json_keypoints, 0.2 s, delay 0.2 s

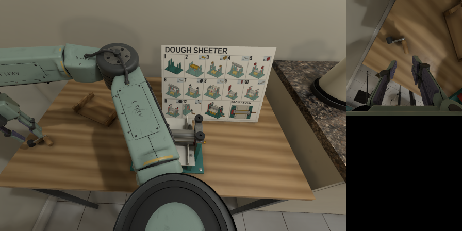R 477 495 908, 0 0 -100, 58 -82 0, 38. Base. Head 2 52. Camera 231 2 1339, 62 2 -79, 3 -100 0
{"arm": {"points": [476.8, 494.7, 1028.4, 460.1, 518.6, 908.4, 493.6, 471.0, 908.4]}, "base": [0.0, 0.0, 0.000], "head": [0.027, 0.907]}

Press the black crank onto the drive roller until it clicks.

{"arm": {"points": [480.5, 549.8, 1001.0, 459.2, 569.9, 881.1, 503.0, 531.5, 881.0]}, "base": [0.2, -0.1, 0.000]}
